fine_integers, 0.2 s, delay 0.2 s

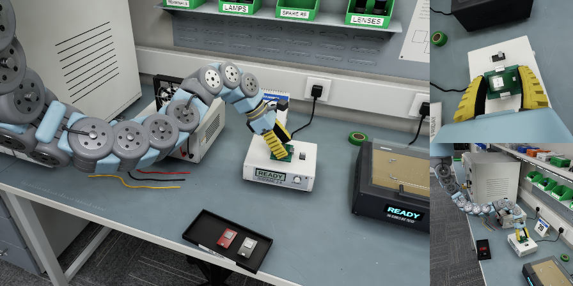R 515 513 91, 63 6 -77, 10 -100 0, 62. Base. Camera 618 -290 672, -31 75 -58, 93 37 0
51457,51272,9128,-29256,-1451,-10450,6249,0,0,0

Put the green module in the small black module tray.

51450,51263,9028,-29241,-1434,-10438,4460,0,0,0
